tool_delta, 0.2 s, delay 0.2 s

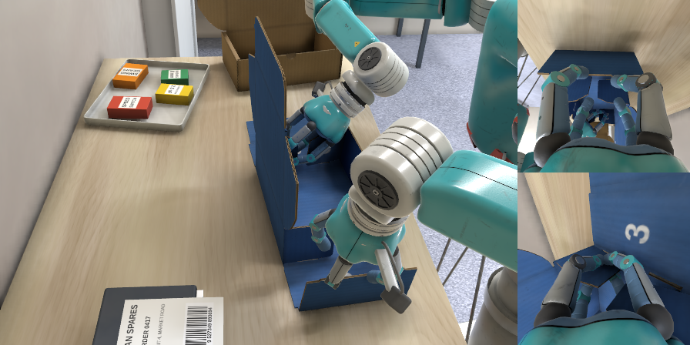R 49 544 758, -70 71 -12, 60 49 -63, 1, tips 0 -6 122, 7 0 122, 0 8 123, -8 0 121. L 111 482 455, -8 93 36, -56 26 -79, 39, tips 0 22 120, 36 0 125, 0 -31 123, -31 0 123. Base. Camera 573, 0 61 79, 100 0 0

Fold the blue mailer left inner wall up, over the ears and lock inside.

R506505508504500500499t500520485i469500475m500468473r527500478 L542530491513495504523t500520505i493500498m500500500r500500500 B500500500
